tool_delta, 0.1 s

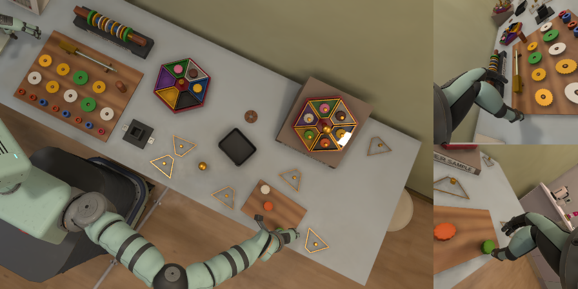R 254 1187 -121, 0 100 0, 100 0 5, 41, tips 13 13 105, 20 66 105, 5 66 105. L -653 1131 567, 0 100 0, -99 0 -10, 68, tips 13 1 104, 20 -79 105, 6 -80 105. Base. Camera 1279, 2 99 16, 100 -2 0

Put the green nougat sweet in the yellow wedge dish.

R494504520500500501501t500500500i500500500m500500500 L500500500500500500501t500499500i500501500m500500500 B500500500
